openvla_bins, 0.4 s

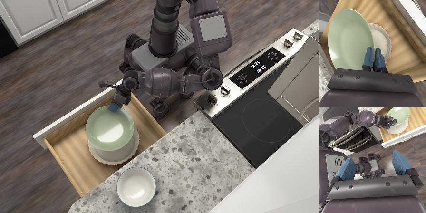R -312 -533 1109, 49 80 35, -85 53 -2, 94. L -218 5 1337, -53 69 49, 8 -54 84, 8. Camera 1402, 4 -45 -89

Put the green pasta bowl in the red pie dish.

128 128 128 128 128 128 255 127 160 185 128 128 128 0
